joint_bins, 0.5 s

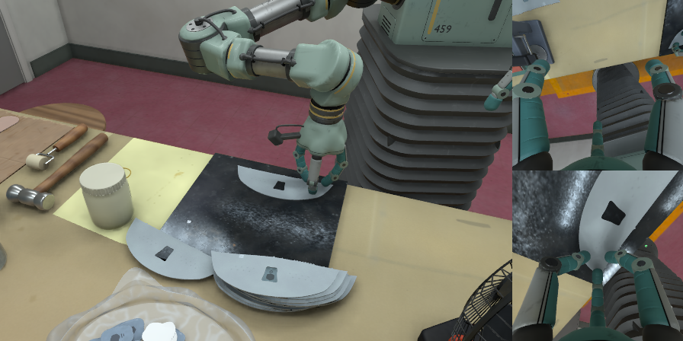R joints 48 65 -55 131 -147 120 36, 349 -316 29, 0 0 -100, -96 29 0, 26, tips 0 -21 146, 17 11 147, -19 11 147. L joints 108 10 -84 91 -114 122 -49, 453 -21 269, 0 0 -100, 0 -100 0, 142, tips 0 82 147, 71 -41 147, -71 -41 147. Torso joints 270. Camera 951 -440 525, -79 1 -62, -1 100 3

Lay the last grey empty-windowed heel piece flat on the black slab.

134 132 130 128 131 131 125 47 128 128 128 128 128 128 128 128 128 128 128 128 128 128 128 128 255 128 128 128 128 128 128 128 128 128 128
